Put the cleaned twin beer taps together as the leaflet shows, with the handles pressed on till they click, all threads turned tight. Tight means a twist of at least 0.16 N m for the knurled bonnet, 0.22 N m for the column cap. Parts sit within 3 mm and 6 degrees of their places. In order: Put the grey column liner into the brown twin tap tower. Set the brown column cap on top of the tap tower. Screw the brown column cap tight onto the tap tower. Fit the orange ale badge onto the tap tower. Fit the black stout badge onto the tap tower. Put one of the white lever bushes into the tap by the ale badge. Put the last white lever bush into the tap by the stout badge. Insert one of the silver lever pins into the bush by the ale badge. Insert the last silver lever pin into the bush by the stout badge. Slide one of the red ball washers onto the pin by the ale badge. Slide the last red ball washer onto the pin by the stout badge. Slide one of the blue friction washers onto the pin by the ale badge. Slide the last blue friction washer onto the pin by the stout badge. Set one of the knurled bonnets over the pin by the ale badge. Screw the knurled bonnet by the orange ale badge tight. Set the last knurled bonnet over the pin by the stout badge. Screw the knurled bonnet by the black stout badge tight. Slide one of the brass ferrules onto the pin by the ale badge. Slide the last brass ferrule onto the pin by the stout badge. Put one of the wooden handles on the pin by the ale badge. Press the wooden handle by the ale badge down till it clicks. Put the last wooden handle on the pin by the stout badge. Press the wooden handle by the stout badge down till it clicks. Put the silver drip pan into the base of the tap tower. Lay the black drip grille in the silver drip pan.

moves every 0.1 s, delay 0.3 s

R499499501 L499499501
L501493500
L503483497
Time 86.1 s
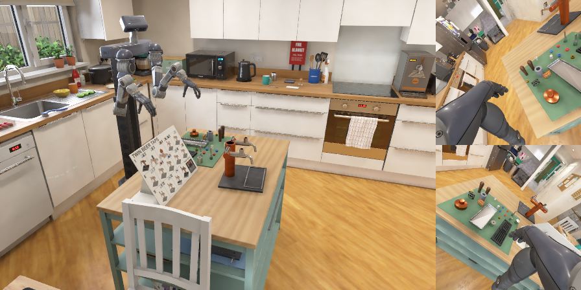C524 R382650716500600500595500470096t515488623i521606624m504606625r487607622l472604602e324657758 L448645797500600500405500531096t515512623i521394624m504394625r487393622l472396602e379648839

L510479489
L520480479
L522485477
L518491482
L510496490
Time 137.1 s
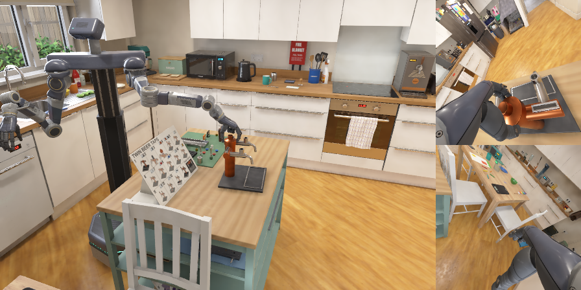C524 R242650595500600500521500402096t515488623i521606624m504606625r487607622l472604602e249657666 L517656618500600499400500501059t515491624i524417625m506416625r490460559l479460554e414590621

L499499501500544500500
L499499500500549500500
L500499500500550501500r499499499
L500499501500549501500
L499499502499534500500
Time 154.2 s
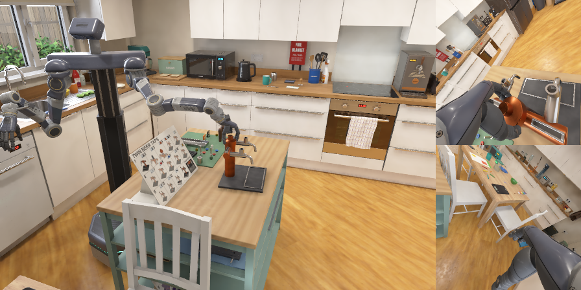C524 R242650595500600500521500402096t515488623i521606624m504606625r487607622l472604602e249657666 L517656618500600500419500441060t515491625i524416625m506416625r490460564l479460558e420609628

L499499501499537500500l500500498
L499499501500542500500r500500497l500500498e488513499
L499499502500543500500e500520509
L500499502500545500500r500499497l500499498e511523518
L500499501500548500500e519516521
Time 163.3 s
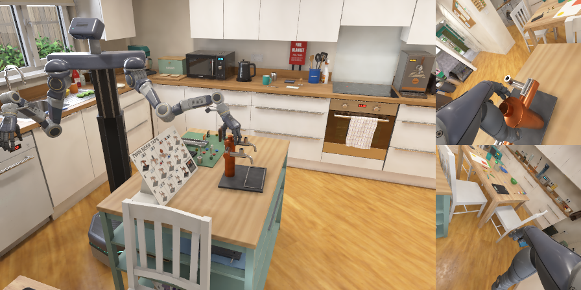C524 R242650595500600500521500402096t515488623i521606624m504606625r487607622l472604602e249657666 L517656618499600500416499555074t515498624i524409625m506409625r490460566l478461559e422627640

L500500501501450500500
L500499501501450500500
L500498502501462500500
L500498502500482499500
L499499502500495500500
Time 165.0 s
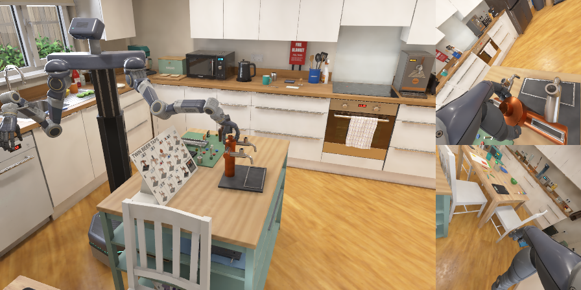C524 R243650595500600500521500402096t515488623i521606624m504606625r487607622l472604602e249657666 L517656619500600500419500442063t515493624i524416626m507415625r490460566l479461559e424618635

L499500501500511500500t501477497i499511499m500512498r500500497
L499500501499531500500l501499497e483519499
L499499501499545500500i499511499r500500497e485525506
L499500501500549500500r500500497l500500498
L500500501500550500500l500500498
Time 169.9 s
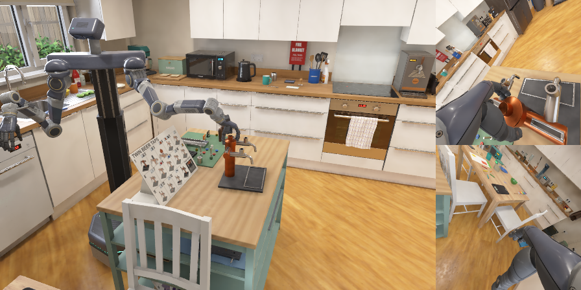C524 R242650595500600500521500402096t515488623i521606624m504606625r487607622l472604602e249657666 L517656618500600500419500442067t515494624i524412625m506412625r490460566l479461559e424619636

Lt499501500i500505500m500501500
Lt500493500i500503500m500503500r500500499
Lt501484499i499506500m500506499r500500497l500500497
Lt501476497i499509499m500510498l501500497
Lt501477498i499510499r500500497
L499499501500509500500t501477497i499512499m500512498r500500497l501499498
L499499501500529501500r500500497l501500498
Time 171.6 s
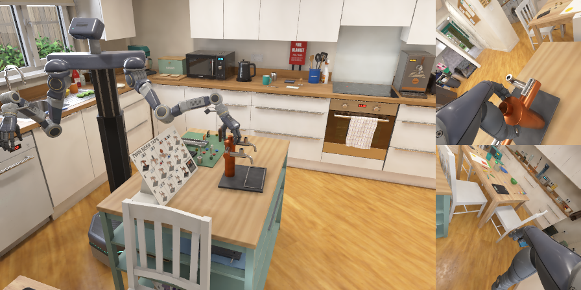C524 R242650595500600500521500402096t515488623i521606624m504606625r487607622l472604602e249657666 L517657618500600501439500579060t516492624i524417625m506417625r490459557l479459552e430625646

L499498501500512501500
hold
hold
Lt498481498i499508499m500508498
Lt499493500i500503500m500503500
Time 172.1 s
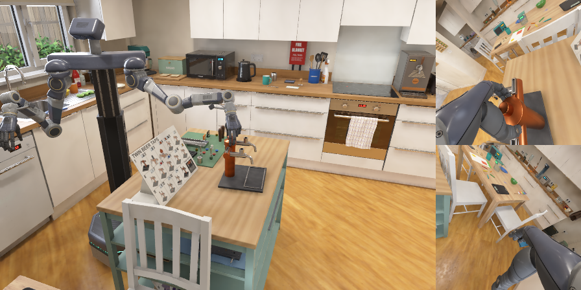C524 R243650595500600500521500402096t515488623i521606624m504606625r487607622l472604602e249657666 L517657618500600499480501598060t517492624i524417625m507417625r490457556l478458551e440615653

Lt500501500i500499500m500499500
Lt500502500i500498500m500498500
Lt500503500i500497500m500497500
Lt500503500i500496500m500496500
Lt499505500i500494500m500494500r500501502l500501501
Lt498503500r500502506l501502505
Lt498501500r500502504l500502503
Lr500503504l501502506
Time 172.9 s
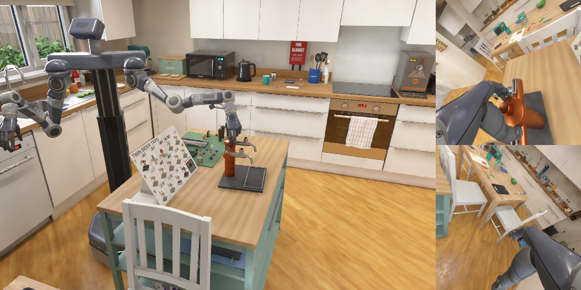C524 R243650595500600500521500402096t515488623i521606624m504606625r487607622l472604602e249657666 L517656618500600500480500598070t517497624i524412625m507412625r490457556l478458551e440615653

Lr500502504
Ll501501504
L499500501500497499500
L499500501501482499500r500499502
L499500500501465500500l500500501
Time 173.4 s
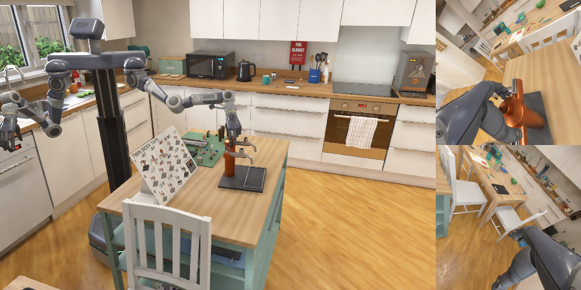C524 R243650595500600500521500402096t515488623i521606624m504606625r487607622l472604602e249657666 L517656618500600500480500598074t515498624i524409625m507409625r490461564l479461558e440615653

L499499500500456500500
L498498501500454500500e467520480
L499498501500454500500r500500501
L500499501500455500500
L500500501500455499500
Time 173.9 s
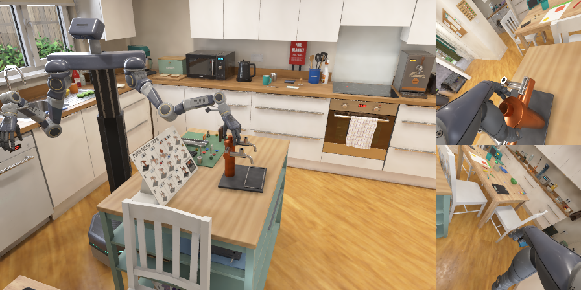C524 R242650595500600500521500402096t515488623i521606624m504606625r487607622l472604602e249657666 L517657618500600500426499567074t515498624i524409625m507409625r490460565l479461560e426627644

L500500501501454500500
L499499501501454500500
L500498501501455500500
L500499500500455500500
L500499501500457500500
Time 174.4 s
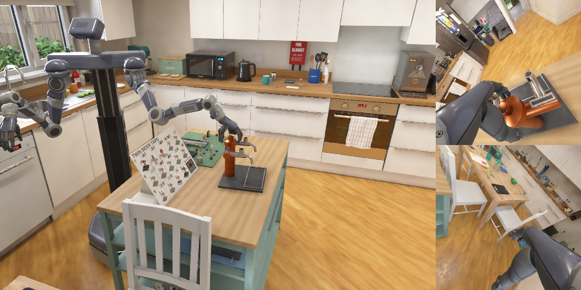C524 R242650595500600500521500402096t515488623i521606624m504606625r487607622l472604602e249657666 L517657619500600500401500487074t515498624i524409625m507409625r490460566l479461560e419627637

L500499502500471499500
hold
L499499502500498500500
hold
hold
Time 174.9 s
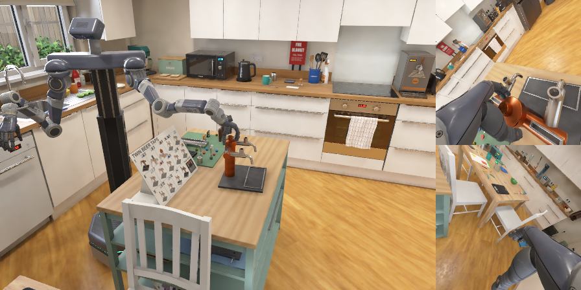C524 R243650595500600500521500402096t515488623i521606624m504606625r487607622l472604602e249657666 L517657619500600500426500433074t515498624i524409625m507409625r490460566l479461560e426616636

Lt500497500i500503500m500503500
Lt500495500i500505500m500505500
Lt500495500i500505500
Lt500495500i500505500m500505500
Lt500495500i500505500m500505500
Lt499500500i500505500m500505500
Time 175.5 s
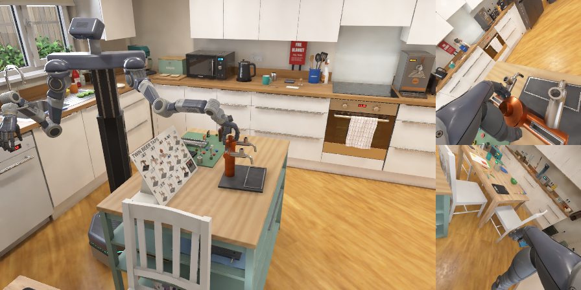C524 R242650595500600500521500402096t515488623i521606624m504606625r487607622l472604602e249657666 L517657619500600500426500433066t515494624i524413625m507413625r490460566l479461560e426615636

Lt500493500i499503500m500503500r500500499
Lt501482499i499507500m500507499r500500497l500499498
L498499500500501500500t501472497i499512499m500511498l501500497
L499499500500515501500t501472496r500500497l501499497
L499499501499533501500t501472496i499515499m499514497r500500497l501499497
L499499501499543500500t502473496r500500497
L499500501500547500500m500514497r500500497l500500498
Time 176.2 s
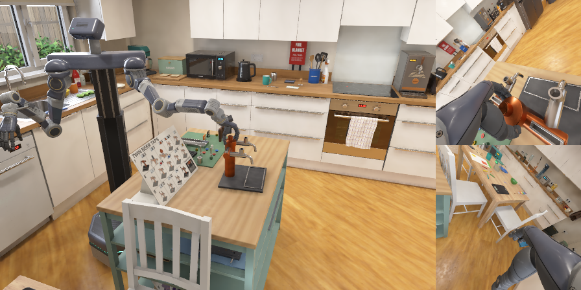C524 R242650595500600500521500402096t515488623i521606624m504606625r487607622l472604602e249657666 L517657618500600501423500436060t515491624i524416625m506416625r490460564l479461557e425618636

L499500501500549500500r500500497l500500498e498518513
L499500501500549500500
L499500501500550500500r500499497l500499498
L499500500500551500500
L499499500500552500500
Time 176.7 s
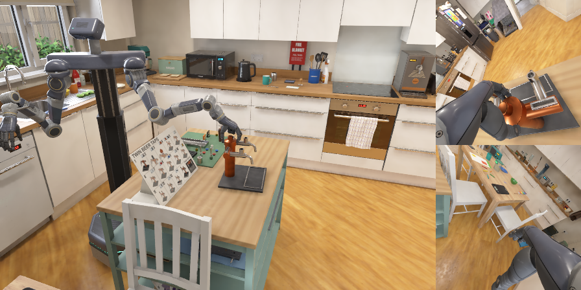C524 R242650595500600500521500402096t515488623i521606624m504606625r487607622l472604602e249657666 L517657618500600500401500515059t515491625i524417626m506416625r491460559l479460554e420630641

L499499500500553501500r499499499l500499498
L499499500499547500500t496472496
L499499501499527500500t491473495m501511498r499499499
L499498502t485473495r500498499
Lt483473495i499512498m502511498
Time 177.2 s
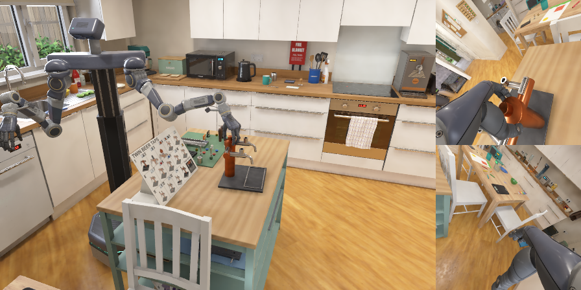C524 R242650595500600500521500402096t515488623i521606624m504606625r487607622l472604602e249657666 L517657618500600501455499589058t524491624i523418626m505418625r490459557l478459551e436621651

L502499502t483474495
L503499502500501499500t483474495i500510499m502513498
hold
Lt482474495
Lt491483498i500506499m500508498
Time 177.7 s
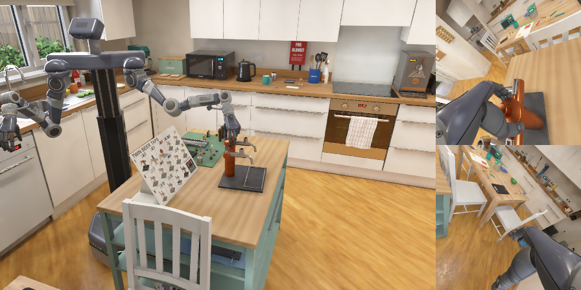C524 R242650595500600500521500402096t515488623i521606624m504606625r487607622l472604602e249657666 L515657618500600500468500595056t524489624i523420625m506417625r490457556l478458551e437620652

Lt497496500i499501500m500502500
Lt500501500i499499500m500499500
Lt499502500i499497500m500498500
Lt498503500i500496500m500496500
Lt497504500i500494500m500495500r500500501l500500501
Lt493508500i500490500m500492500r500502504l500502504
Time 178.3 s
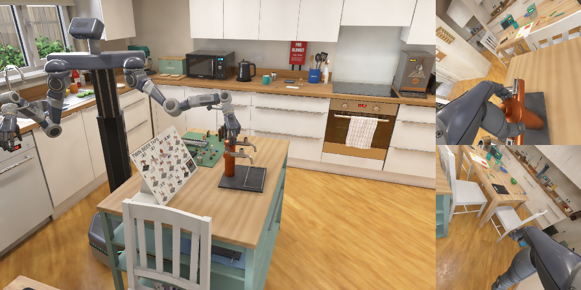C524 R242650595500600500521500402096t515488623i521606624m504606625r487607622l472604602e249657666 L516657618500600500469500595061t526492624i524418626m507416625r490457556l478458551e437620652

Lt491507500i500492500m500495500r500501504l501503504
Lt493503500i500496500r500502507l500501504
Ll500500502
Li500501500r500500504l500500502
Lt499499500r500500502
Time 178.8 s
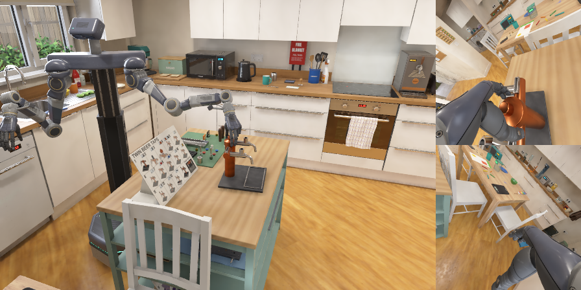C524 R243650595500600500521500402096t515488623i521606624m504606625r487607622l472604602e249657666 L517657618501600500469500595078t517500624i524407626m506408625r490459560l478461555e438619652

L499496501r500500502l500500502
L499489501
L499483501l500500502
L499482501
L499486501
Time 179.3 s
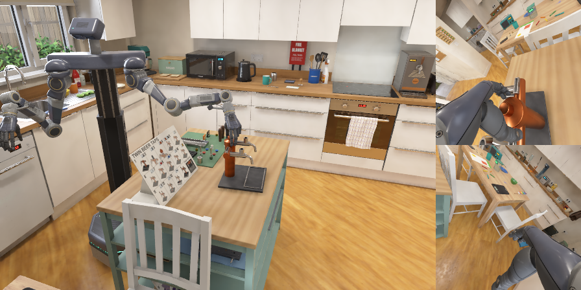C524 R243650595500600500521500402096t515488623i521606624m504606625r487607622l472604602e249657666 L517655618500600500469500595076t515499624i524408626m506408625r490459565l478460557e438619652

L499492501l501500501
hold
hold
hold
Le499494493
